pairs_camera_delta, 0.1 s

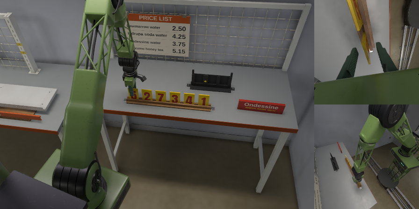R -140 -75 1658, 4 68 73, -17 73 -66, 50. Base. Camera 1239, -5 -68 -73

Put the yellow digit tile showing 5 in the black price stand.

position x=+0 y=+3 z=+1 rotation rx=+0.1 ry=+0.0 rz=+0.0 grip=-40
